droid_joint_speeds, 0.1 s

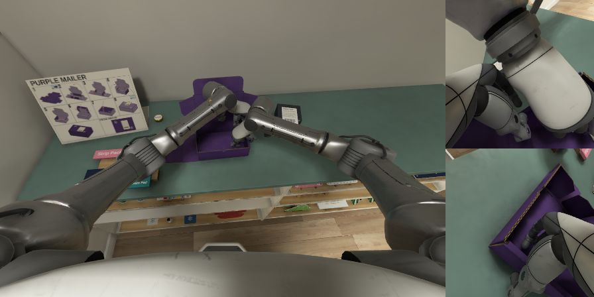R joints 46 33 -60 93 61 -70 -42, 619 -108 31, 20 -31 -93, -14 93 -34, 29, tips 15 19 122, 16 82 123, 7 47 79, -11 43 70. L joints 49 10 -42 74 58 -63 -33, 684 -96 96, 10 -7 -99, -16 98 -8, 4, tips 17 -37 122, 18 -66 124, 7 -47 80, -11 -43 71. Torso joints 866. Base. Head 0 55. Camera 129 -1 703, 57 0 -82, 0 -100 0

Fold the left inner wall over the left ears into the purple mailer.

[0.00, 0.00, 0.00, 0.00, 0.00, 0.00, 0.00, 0.72, 0.000, 0.000, 0.000, 0.000, 0.000, 0.000, 0.000, 0.000, 0.000, 0.000, 0.000, 0.000, -0.01, 0.01, 0.00, 0.05, -0.01, -0.02, 0.02, 0.96, 0.000, 0.000, 0.000, 0.000, 0.000, 0.000, 0.000, 0.000, 0.000, 0.000, 0.000, 0.000, 0.000, 0.000, 0.000, 0.00, 0.00, 0.00]
